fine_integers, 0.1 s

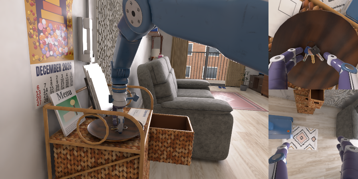R 544 -237 1224, 23 34 -91, 96 4 26, 126, tips 0 -75 146, 12 74 147, -12 74 147. L 527 591 825, 0 0 -100, -92 -39 0, 56, tips 0 37 146, 12 -36 146, -12 -36 146. Camera -159 420 1139, 96 16 -22, 17 -99 3
54365,-23723,122364,-20349,-22247,-6389,12610,0,-7488,14559,1151,7362,14674,-1152,7362,14674,52702,59129,82538,26184,-17327,25,5571,0,3707,14563,1152,-3574,14630,-1152,-3574,14626

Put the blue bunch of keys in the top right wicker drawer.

54447,-23667,122344,-20368,-22238,-6389,12610,0,-7487,14559,1151,7360,14675,-1151,7360,14675,52640,59150,82318,26149,-17278,-26,4669,0,3207,14563,1152,-3075,14680,-1152,-3074,14676
